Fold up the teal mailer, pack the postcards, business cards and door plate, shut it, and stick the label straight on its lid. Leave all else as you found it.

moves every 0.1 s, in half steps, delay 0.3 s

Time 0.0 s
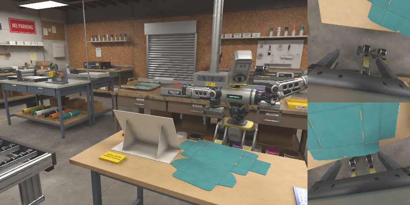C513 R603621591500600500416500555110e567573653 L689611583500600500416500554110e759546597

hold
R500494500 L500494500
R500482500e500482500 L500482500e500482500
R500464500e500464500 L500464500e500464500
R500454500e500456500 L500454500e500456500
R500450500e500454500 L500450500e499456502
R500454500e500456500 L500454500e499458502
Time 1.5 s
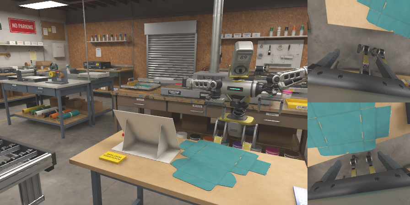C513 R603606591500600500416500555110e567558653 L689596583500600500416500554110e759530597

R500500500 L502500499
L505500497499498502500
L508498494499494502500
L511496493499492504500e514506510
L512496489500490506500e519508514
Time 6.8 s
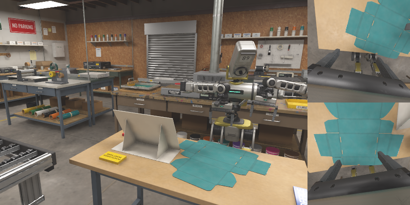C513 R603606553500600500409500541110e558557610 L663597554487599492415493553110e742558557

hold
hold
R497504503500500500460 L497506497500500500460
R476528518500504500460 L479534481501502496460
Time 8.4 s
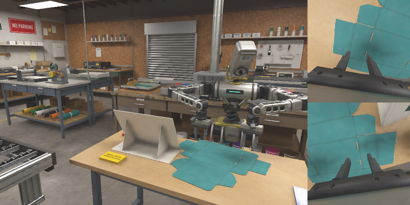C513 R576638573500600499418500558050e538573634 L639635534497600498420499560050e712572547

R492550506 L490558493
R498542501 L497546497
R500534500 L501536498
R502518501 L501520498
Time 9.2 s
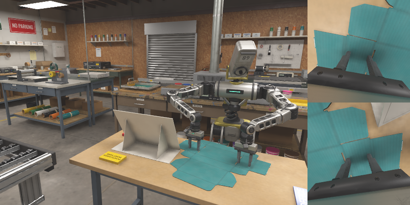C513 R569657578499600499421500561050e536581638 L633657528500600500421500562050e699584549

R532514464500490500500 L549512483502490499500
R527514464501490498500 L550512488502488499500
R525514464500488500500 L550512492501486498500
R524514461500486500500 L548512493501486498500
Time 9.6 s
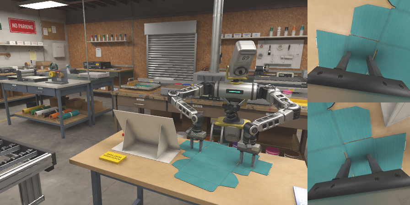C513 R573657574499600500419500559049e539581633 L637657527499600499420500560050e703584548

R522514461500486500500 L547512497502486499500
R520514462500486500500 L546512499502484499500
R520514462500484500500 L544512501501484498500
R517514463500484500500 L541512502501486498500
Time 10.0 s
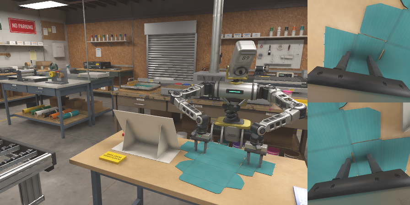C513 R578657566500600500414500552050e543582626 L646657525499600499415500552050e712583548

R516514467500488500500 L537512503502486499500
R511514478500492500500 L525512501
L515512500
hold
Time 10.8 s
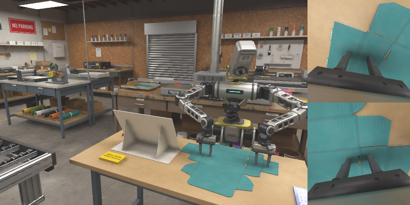C513 R583657556500600500408500539050e550583617 L656657525499600499408500539049e721582550

R529514486500496500500 L537512496502494499500
R527514485500494500500 L536512498501494498500
R525514487500494500500 L533512501501494498500
R517514491500496500500 L524512503502494499500
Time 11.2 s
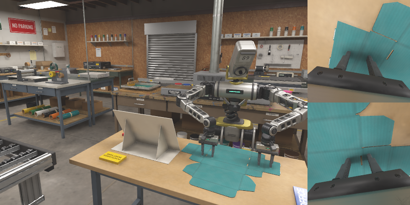C513 R587657554500600500407500538050e553583615 L661657524500600499407500538049e725582550

hold
hold
hold
R493496502500502500500 L497494495502502499500
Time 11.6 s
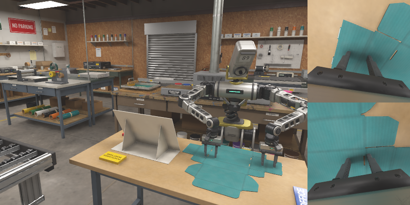C513 R590657552500600499406500534049e556584612 L665657524499600499406500534049e729582552

R479478506500506500500 L485476487502506499500
R459462511500510500500 L465460477500510500500
R445460515501512498500 L453458469500512500500
R435468508499514498500 L444468458501514502500
R430474498499514496500 L440476449501514504500
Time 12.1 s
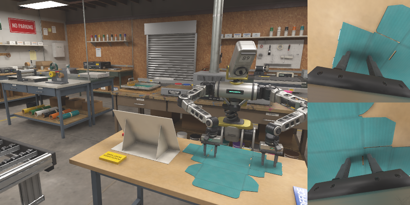C513 R589655552500600500407500536050e554582613 L664655523500600500407500536050e728581551

R434488489498510493500 L446490449502510507500
R447504480496508493500 L456504451504508507500
R465522477495504494500 L472522460504504507500
R480534477497502495500 L483536472502500507500
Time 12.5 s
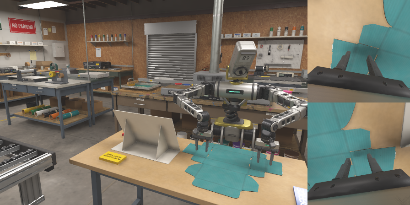C513 R575648554502600499411502545050e547579620 L653648514499600501411498545050e715579548

R490542484497500495500 L493542483
R498542493 L498542493499500502500
R498528499 L498526499
R500510500499500502500 L500510500
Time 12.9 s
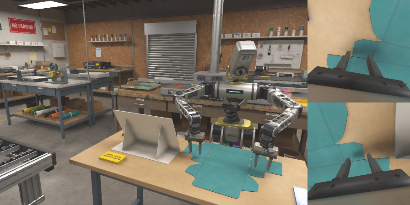C513 R566652549507600496413508549050e547581620 L645652505493600504413492548050e704583548

hold
hold
R506502495 L495500503
R512502493 L490500505
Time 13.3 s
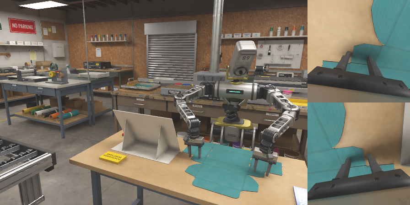C513 R566657548508600496413509548050e549584620 L645657505492600504413491548050e702586549

R515500492499500498500 L488500507
R512498493 L488498505501500502500
R510492495497500495500 L491492503503500505500
R510486495496500493500 L490486505504502507500
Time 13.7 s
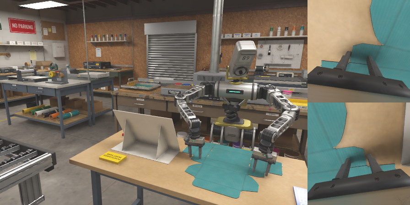C513 R567657548507600496413508548050e549584619 L644657505492600504413491548050e701586549

R510478495493500488500 L489478507507502512500
R510472495491498483500 L489474507509500517500
R514466494489498482500 L487468509509500517500
R517462491489500482500 L482464511509502517500
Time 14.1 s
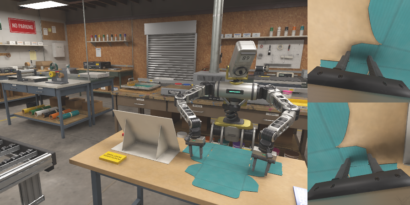C513 R567656547509599495413511549051e549584619 L643656505491599505413489548051e702585549

R527456487489500480500 L475458515511502520500
R534456483489498480500 L467458519511502520500
R545460476491498483500 L455462524509500517500
R555470470492498485500 L447470530510500516500
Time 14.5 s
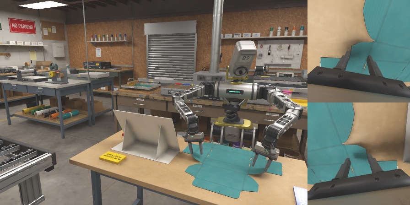C513 R568649547520597488415523548051e545583623 L642649506480597511415477547051e706584548

R564486467494498486500 L437488536509502513500
R567508466495500488500 L435508537507502511500
R564532467497500491500 L437532536508502509500
R555554470498500493500 L445552530
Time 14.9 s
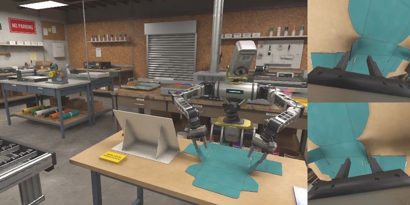C513 R576639543530594482418535546051e546581622 L635639510469594516418465545050e706582548

R543570475501500496500 L457566525504500501500
R540540477 L460542523501500504500
R529534488 L474538517
R517536491 L483536509
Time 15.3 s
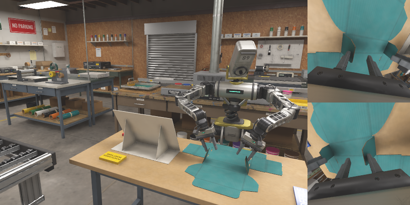C513 R588642536536591480420541545050e552585616 L623642517465591520420459544050e699585549

R508528494 L491526503
R502516499 L498516501
hold
R499498502 L500498500e499488496
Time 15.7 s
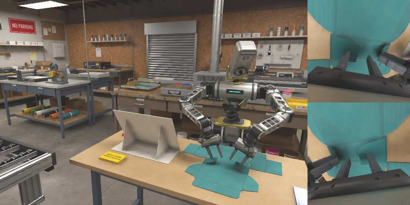C513 R595651532537591480421542544050e557589612 L616651521463591521421458544050e694589550

R489464509503500505500e484470504 L512464495497500495500e514470489
R478426518505500510500 L528426492495500490500
R473416534507500512500 L545416497493500488500
R474434551509500513500 L557432505492500485500
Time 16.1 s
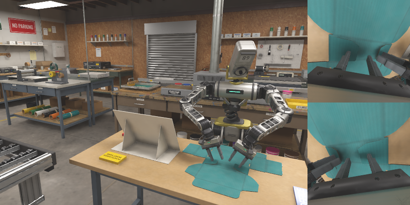C513 R595652532537591479421542544050e558590612 L616652521463591520421458544050e694589550

R477456570509500513500 L571456515492500485500
R483476585509500513500 L581476528494500486500
R490494597509500513500 L587494543493500488500
R496506603509500513500 L589506552493500488500
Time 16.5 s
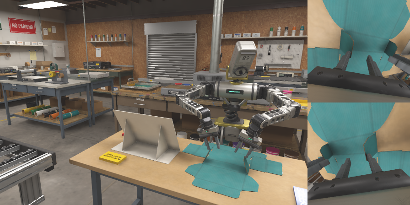C513 R590636539528595484417533546050e550579616 L625636520472595515417468546050e703579548

R500514604507498511500 L588514555495500488500
R505518604507498511500 L585518557495500488500
R510524601507500511500 L582524560497502489500
R513530596506500508500e481500542 L575530562497502491500
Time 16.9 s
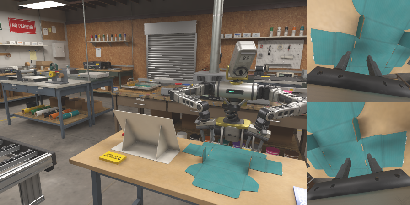C513 R587634560518598489415521548050e541575628 L643634529481598509414479547050e721575549

R517540589507500506500 L568540560498500493500
R518546579505500506500 L557548555497500495500
R515554561503500503500 L543554544499500496500e532512520
R511558541 L528556531499500496500e516512511
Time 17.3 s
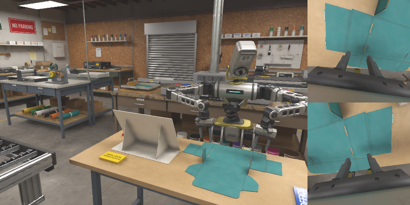C513 R589639582511599493413513548050e535575639 L661639542489599506413488548050e738576554

R506556523502500501500 L516556517e503518505
R502550509 L507552506e496520501
R499530502 L502532501e496510499
R500510500
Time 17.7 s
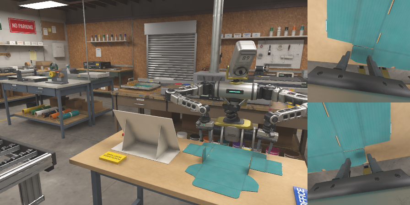C513 R592650596508600495413509548050e534579644 L671650552492600504413491548050e745578559

hold
hold
R507502496 L495500503
R512500493 L490500505
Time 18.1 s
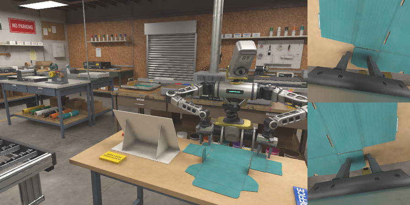C513 R593657597508600495413509548050e535582643 L672657553493600504413492549050e745581559

R515500492 L488498507
R511498493499500498500 L490496505501500502500
R508492494497500495500 L492492506503500505500
R508486494494498492500 L492486506504500507500
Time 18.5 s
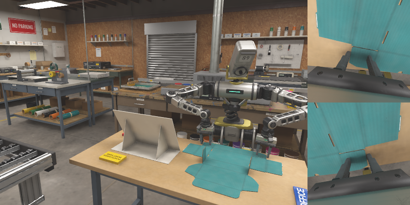C513 R594657596508600496413509548050e535583642 L671657554493600504413492548050e744581559

R510478495491498487500 L490480505507500512500
R511472493491500483500 L490474505509500517500
R513466491489500480500 L487466509511502520500
R517460491489500480500 L483462509511502520500
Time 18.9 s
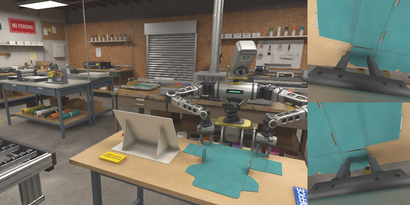C513 R595656596510599494413512548052e535582642 L670655554490599505413489548052e744581559

R525456487489500482500 L475458513511500520500
R533456481489498482500 L467456519511500520500
R543460475489498480500 L455460524509502517500
R553468470489500482500 L447470530509502517500
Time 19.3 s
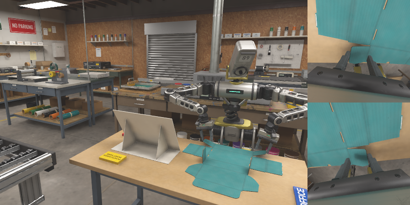C513 R596648595521597488415524547052e533580649 L669648555479597512415476547052e749579562

R563486464492500485500 L440488534510500516500
R565506463494498486500 L435508535509500513500
R563532464495498488500e522524448 L437530536507502511500e459516475
R555552468498500493500 L443550531e457522477
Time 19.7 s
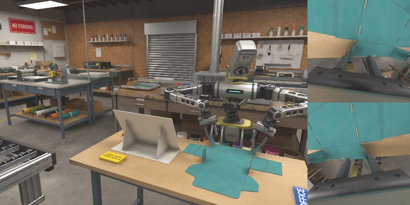C513 R604638590531593482418535545051e533578648 L661638559469593516418464545050e749577561

R543564473 L455566524503500503500
R540540478 L460542522
R527536487497500497500 L474536517
R516534490 L483534509
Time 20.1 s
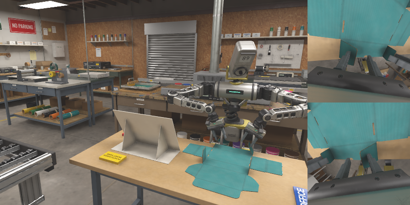C513 R617644583536591481420541544050e538582636 L648643566465591520420459544050e740580556

R508526494 L491524503
R505516497 L496516501
hold
R498498499500500500500 L502498501
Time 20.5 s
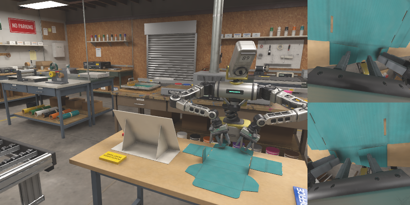C513 R622651580537591480421542544050e542588630 L643651569463591520421458544050e733585554

R489466503503500505500 L511464493499500496500
R475428507505500510500 L520428483497500491500
R460418509507500512500 L528418469493500488500
R444432506507500512500 L534430456491500487500
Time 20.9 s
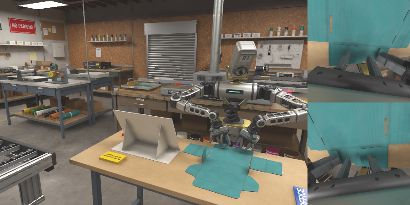C513 R622651581536591480420541544050e542589630 L643651569464591520420459544050e733586554

R426452503509500513500 L541452441493500488500
R415468500509500513500 L545470428493500488500
R407486497507500512500 L547486418493500488500
R401500497505500510500 L551498413493500488500
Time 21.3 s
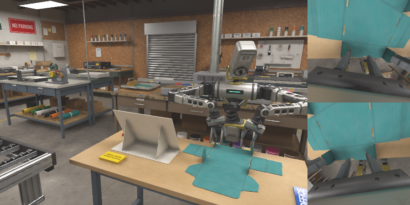C513 R612635582528595484417532546050e539578632 L650635561472595515417468546050e736577554

R398508499505500510500 L553510414495500488500e513492506
R402516500505500510500 L552516417495500490500e509494505
R405526503505500510500 L553526420495500490500e507502504
R408536506505500510500 L553536426495500490500e502504501
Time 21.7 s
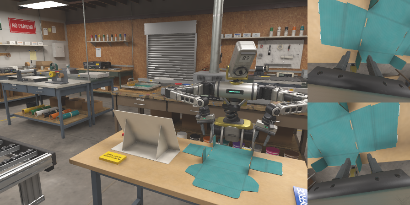C513 R590633581520597489415523547050e534574642 L661633543481598511415478547050e740574556

R419548507503500509500e495512524 L549548435494500492500
R431554509504500507500e498510514 L542554444495500494500
R448558507503500505500e500512508 L533560458497500495500
R463562504501500504500 L523562471497500497500
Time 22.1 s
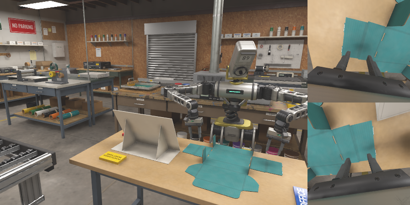C513 R570639582513599493413515548050e532574650 L672639526488599507413486548050e742574556

R480558503 L510556486
R494548500 L504548495
R500528500500500500500 L501528498
hold
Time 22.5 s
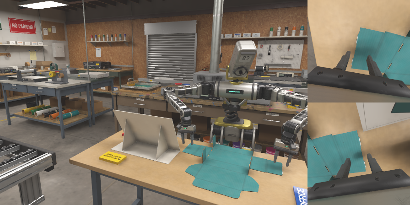C513 R559652583509599495413511548050e531577652 L679652518490599505413489548050e740577556

L500502500
hold
R502504501500500500476 L498502501501500498476
R507504496 L493502504
R515504492 L486502506
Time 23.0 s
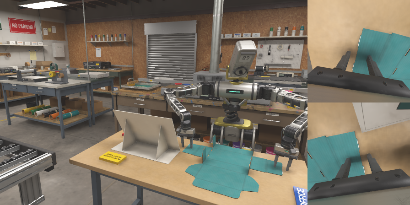C513 R559657584509599495413510548050e532580651 L679657517490599505413489548050e739580556

R517500491 L486498506
R517498491 L488498507499500502500
R515494492 L490494505
R514488494497500495500 L490486505503500505500
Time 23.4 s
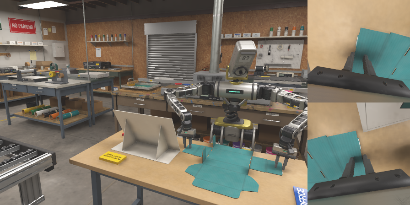C513 R560657583508600495413510548027e532580650 L677658518491600505413490548026e738580555

R512478493493500488500 L488478507505500510500
R513468491491500483500 L485472508508502515500
R518462489487498480500 L480464511512502522500
R525456487485498475500 L475458513515500527500
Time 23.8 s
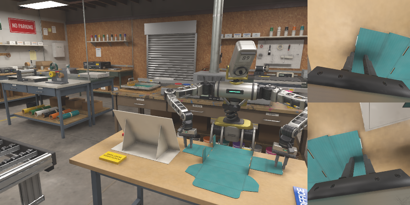C513 R561656583509600495413510549028e532580649 L677656518491599505413490548028e738580555

R532454483483500472500 L468456517515500527500
R540456478483500472500 L462460522515502527500
R547464474485498473500 L453466526515502527500
R552474472487498475500 L448476528514502523500
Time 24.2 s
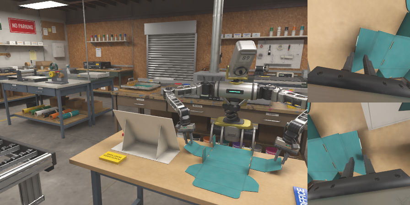C513 R563648581523597487416526547028e531578655 L675647520477596512415474546028e742578557

R555490470491500481500 L445490530511502518500
R555502470494500486500e504504474 L447502530509500513500
R550516473e505504470 L453516526
R535524481500500500500e507508471 L465524519502500501500
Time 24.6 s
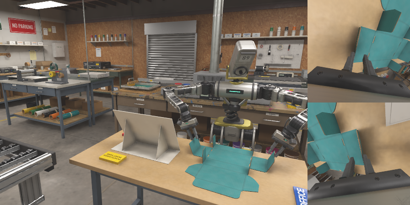C513 R571639577538590478421544543026e531578657 L667639524462590521421456544026e743578558

R514530494507500511500e506504473 L485530508495500488500
R500514500512500522500e508494467 L502518499488500478500
R489518509519500533500e511488457 L514516494481500467500
R483522507520500537500 L515522492477502464500
